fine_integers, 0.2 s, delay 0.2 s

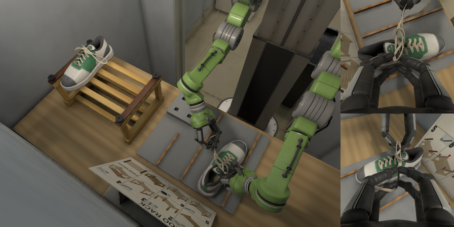R 515 -43 136, 39 64 -67, 88 -47 7, 0, tips 18 -5 144, 18 8 143, -18 7 145, -18 -5 142. L 578 64 105, -21 -48 -85, -92 40 0, 0, tips 19 3 143, 18 -13 146, -18 -8 147, -18 8 146. Base. Camera 880 51 1024, -39 -30 -87, -55 84 -4
51463,-4282,13593,-21864,-13637,-10235,0,1844,-476,14434,1842,804,14303,-1842,658,14462,-1842,-471,14203,57756,6418,10507,14549,-22137,4137,0,1884,270,14331,1842,-1309,14591,-1842,-839,14699,-1842,799,14625,0,0,0

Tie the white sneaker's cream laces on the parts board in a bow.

51457,-4290,13585,-21865,-13639,-10236,0,1832,427,13969,1842,-360,13709,-1842,-286,14013,-1842,154,13946,57767,6668,10745,14572,-22134,4133,0,1884,-422,13979,1842,110,13901,-1842,-828,14702,-1842,810,14622,-2,-7,-1
